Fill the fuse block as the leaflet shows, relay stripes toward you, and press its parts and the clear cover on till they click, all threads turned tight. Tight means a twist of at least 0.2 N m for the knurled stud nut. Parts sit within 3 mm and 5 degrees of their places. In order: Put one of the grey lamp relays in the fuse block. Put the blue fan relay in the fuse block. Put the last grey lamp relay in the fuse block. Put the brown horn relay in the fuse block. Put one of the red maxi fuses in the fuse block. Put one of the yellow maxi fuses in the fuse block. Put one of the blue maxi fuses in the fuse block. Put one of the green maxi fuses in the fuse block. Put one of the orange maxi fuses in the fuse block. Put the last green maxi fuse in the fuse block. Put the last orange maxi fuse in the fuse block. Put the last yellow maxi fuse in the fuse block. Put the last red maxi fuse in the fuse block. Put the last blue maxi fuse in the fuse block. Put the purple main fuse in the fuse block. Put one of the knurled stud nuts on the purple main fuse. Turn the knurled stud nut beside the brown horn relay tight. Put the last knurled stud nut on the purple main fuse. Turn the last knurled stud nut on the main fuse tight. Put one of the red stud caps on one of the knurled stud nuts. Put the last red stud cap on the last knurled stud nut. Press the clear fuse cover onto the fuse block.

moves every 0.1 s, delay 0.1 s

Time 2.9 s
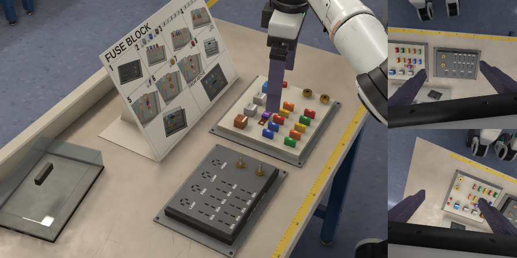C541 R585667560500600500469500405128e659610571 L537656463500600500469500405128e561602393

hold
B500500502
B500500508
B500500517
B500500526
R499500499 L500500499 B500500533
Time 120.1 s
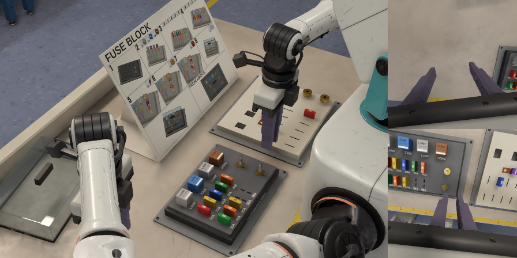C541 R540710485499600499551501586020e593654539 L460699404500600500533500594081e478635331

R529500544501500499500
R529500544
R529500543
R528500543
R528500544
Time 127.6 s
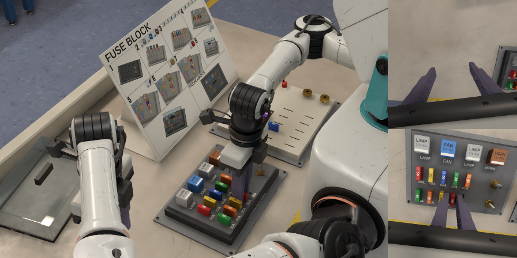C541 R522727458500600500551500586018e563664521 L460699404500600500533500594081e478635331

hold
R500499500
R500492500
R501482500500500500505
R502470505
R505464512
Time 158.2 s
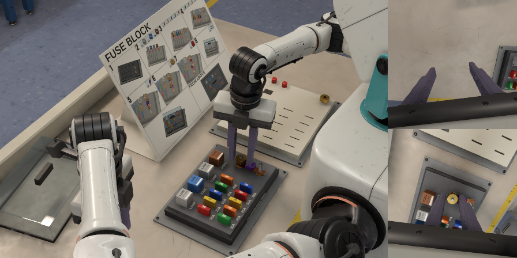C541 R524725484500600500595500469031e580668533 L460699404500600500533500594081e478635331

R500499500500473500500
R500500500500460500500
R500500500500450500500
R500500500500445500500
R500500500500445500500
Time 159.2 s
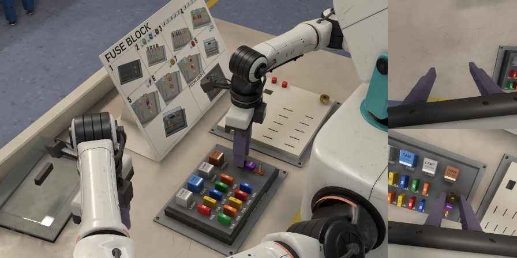C541 R524724484500600500526500597031e580666533 L460699404500600500533500594081e478635331

R500500501499445500500
R500500500499445500500
R500500500500445500500
R500500500500445500500
R500500499500445500500e499494500
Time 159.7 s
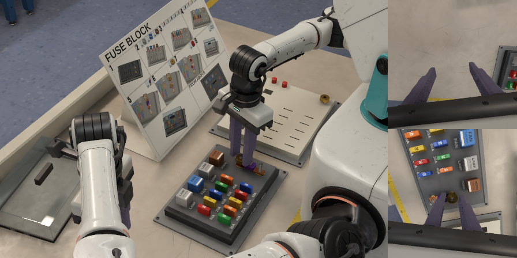C541 R524724485500600500429500571031e580665533 L460699404500600500533500594081e478635331

R500500500500445500500
R500500500500445500500
R500500500500445500500
R500500500500445500500
R500500500500445500500
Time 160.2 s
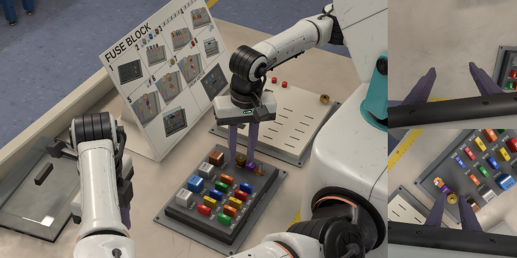C541 R524724484500600500403500474031e580663533 L460699404500600500533500594081e478635331

R500500500500445500500
R500500500500445500500
R500500500500445500500
R500500500500445500500
R500500500500446500500
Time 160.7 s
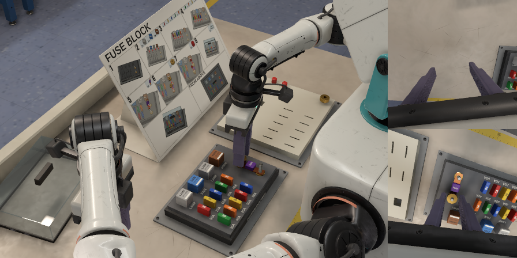C541 R524724484500600500473500404031e580663534 L460699404500600500533500594081e478635331

R500500500500454500500
R500500500500466500500
R500500500500481500500
hold
hold
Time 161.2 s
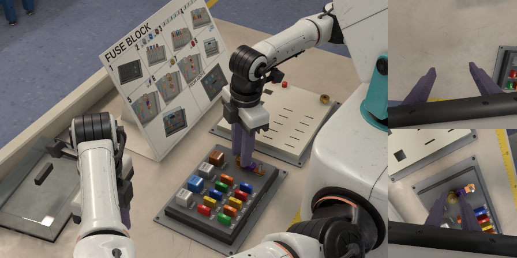C541 R524724484500600500545500411031e580662534 L460699404500600500533500594081e478635331

R500500500500500500469
hold
hold
hold
hold
hold
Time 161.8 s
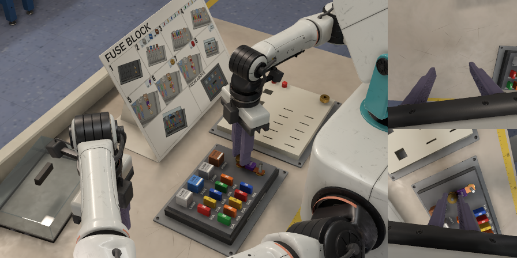C541 R524724484500600500546500411023e580662534 L460699404500600500533500594081e478635331

R500500500500503500500
R500500500500514500500
R500500500500527500500
R500500500500540500500
R500500500500550500500
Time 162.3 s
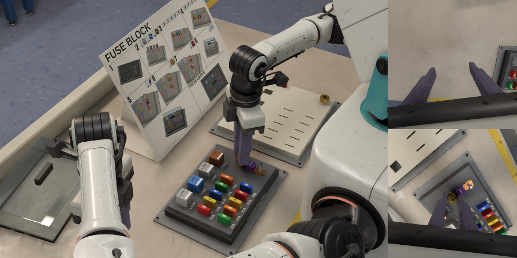C541 R524724484500600500518500402023e580662534 L460699404500600500533500594081e478635331

R500500500500554500500
R500500500500555500500e500499500
R500500500500555500500
R500500500500555500500
R500500500500555500500
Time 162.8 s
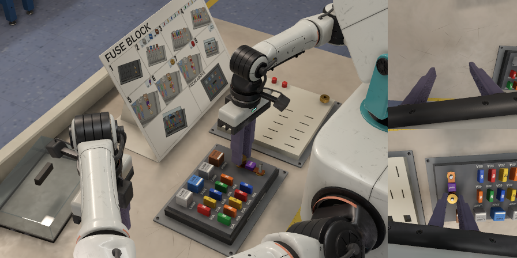C541 R524724484500600500426500433023e581663534 L460699404500600500533500594081e478635331

R500500500500555500500
R500500500500555500500
R500500500500555500500
R500500500500555500500
R499500500500556500500e498498499
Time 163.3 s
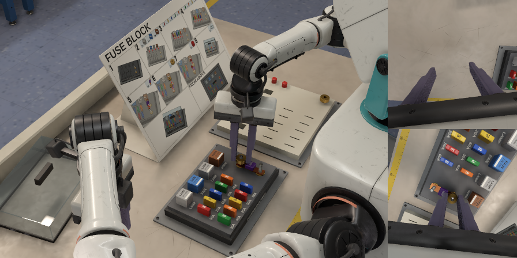C541 R524724484500600500405500531023e580664533 L460699404500600500533500594081e478635331

R499500500500556500500
R499500500500555500500
R499500500500555500500
R499500500499555500500
R499500500499555500500
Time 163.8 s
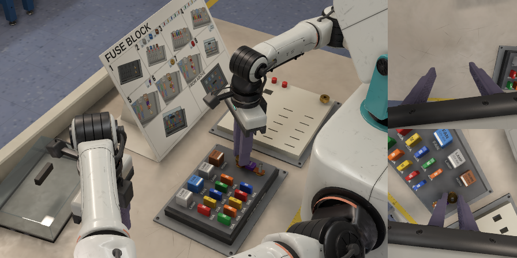C541 R524724484500600500479500598023e580665533 L460699404500600500533500594081e478635331

R499500500500555500500
R499500500500556500500
R499500500500556500500
R499500500500555500500
R499500500500555500500
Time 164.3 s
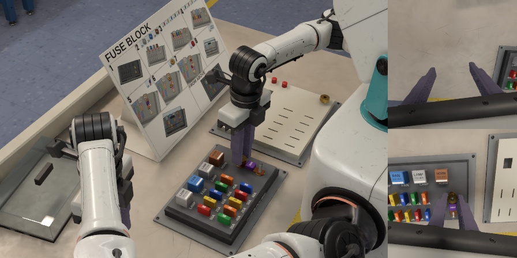C541 R524724484500600500581500559023e580667533 L460699404500600500533500594081e478635331

R499500500500555500500
R499500500500554500500
R500500500500546500500
R500500500500534500500e500498500
R500500500500519500500
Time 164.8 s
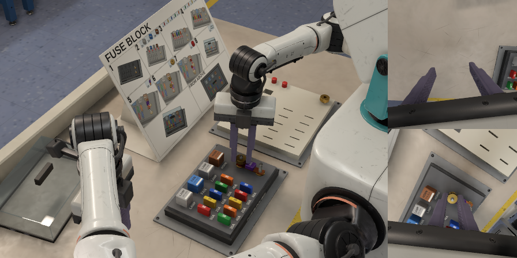C541 R524724484500600500598500480023e580668533 L460699404500600500533500594081e478635331

hold
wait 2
R500500500500500500510
R500500500500500500508
hold
hold
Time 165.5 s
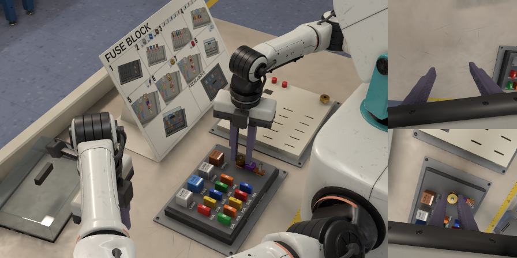C541 R524724484500600500595500469025e580667533 L460699404500600500533500594081e478635331

R500500500500493500500
R500500500500480500500
R500500500500466500500
R500500500500454500500
R500500500500447500500
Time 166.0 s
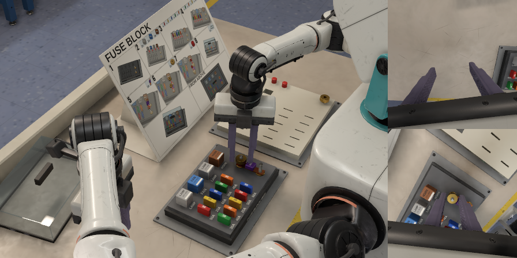C541 R524724484500600500600500498031e580667533 L460699404500600500533500594081e478635331

R499500500500445501500
R499499500500445501500
R500499500500445500500
R500500500500445500500
R500500500500445500500
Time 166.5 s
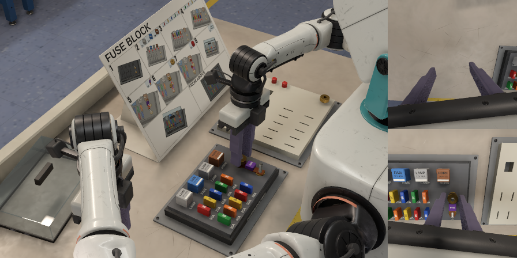C541 R523724484500600500554500584031e580666533 L460699404500600500533500594081e478635331

R501500501500445500500
R500500500500445500500
R500500500500445500500
R500500500500445500500
R500500500500445500500
